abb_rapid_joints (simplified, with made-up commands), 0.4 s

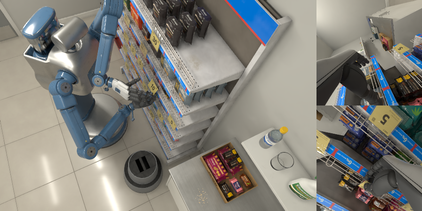R joints 38 38 -86 115 -89 -44 -54, 601 53 985, 39 39 84, 60 59 -54, 5, tips 22 52 177, 34 79 179, 9 79 178, -14 58 93, -30 56 85. L joints 151 -9 -116 127 63 -89 61, 573 -77 1252, 73 65 -20, -67 74 -5, 136, tips 21 16 175, 30 -148 177, 6 -149 178, -18 -150 173, -40 -147 146. Torso joints 345. Camera 881 -805 2550, -12 44 -89, 94 33 4
T_ROB_R: MoveAbsJ [38.2,37.5,-86.5,114.8,-89.1,-44.1,-54.4], v10, fine, tool0;
T_ROB_R: g_MoveTo 5.4;
T_ROB_R: Set_thumb [21.5,51.9,176.6];
T_ROB_R: Set_index [34.1,78.6,178.6];
T_ROB_R: Set_middle [9.3,78.5,178.4];
T_ROB_R: Set_ring [-13.9,57.5,93.4];
T_ROB_R: Set_little [-30.0,55.7,84.5];
T_ROB_L: MoveAbsJ [151.4,-8.8,-115.6,127.0,63.4,-89.3,61.5], v10, fine, tool0;
T_ROB_L: g_MoveTo 136.3;
T_ROB_L: Set_thumb [21.4,15.5,175.3];
T_ROB_L: Set_index [29.9,-148.5,177.0];
T_ROB_L: Set_middle [5.7,-149.0,177.9];
T_ROB_L: Set_ring [-17.8,-149.9,172.6];
T_ROB_L: Set_little [-39.9,-147.0,145.9];
Set_torso [345.2];

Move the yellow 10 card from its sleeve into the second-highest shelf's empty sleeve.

T_ROB_R: MoveAbsJ [38.7,38.3,-86.2,114.4,-89.6,-43.7,-52.7], v30, fine, tool0;
T_ROB_R: g_MoveTo 0.0;
T_ROB_R: Set_thumb [21.5,57.0,176.6];
T_ROB_R: Set_index [34.1,72.7,177.6];
T_ROB_R: Set_middle [9.3,73.5,177.4];
T_ROB_R: Set_little [-30.1,55.8,83.9];
